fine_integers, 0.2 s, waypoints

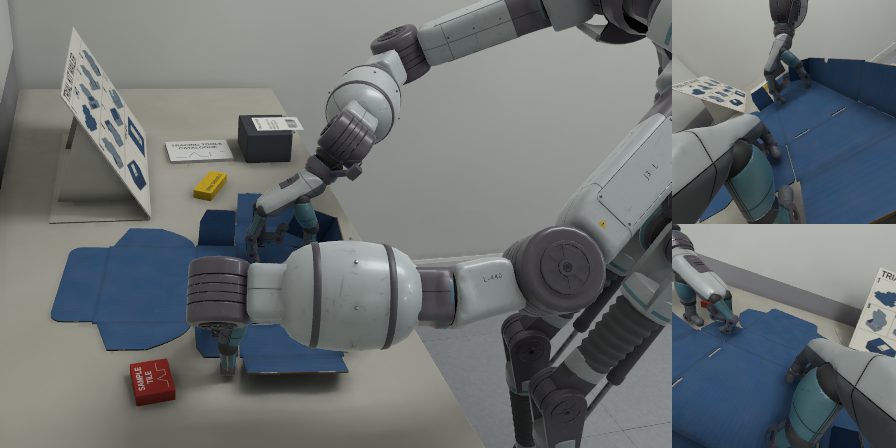R 698 66 22, -1 24 -97, 100 1 -1, 49, tips 22 10 153, 22 104 154, 8 54 92. L 797 299 3, 1 -10 -99, -5 99 -10, 29, tips 24 -24 133, 24 -92 135, 8 -54 93. Base. Camera 819 1204 772, -16 -85 -50, -99 13 10
69797,6618,2222,-20774,-21044,-2439,4852,2186,985,15267,2186,10355,15390,832,5399,9178,79680,29862,260,-771,31336,-1616,2851,2396,-2427,13328,2448,-9210,13488,848,-5425,9277,0,0,0

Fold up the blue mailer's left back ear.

69651,6572,-124,-20750,-20913,-2168,4560,2162,1278,15318,2170,10414,15442,836,5403,9106,79926,29051,-85,-774,31326,-1596,2790,2416,-2442,13328,2457,-9147,13517,849,-5424,9286,-1,-39,0
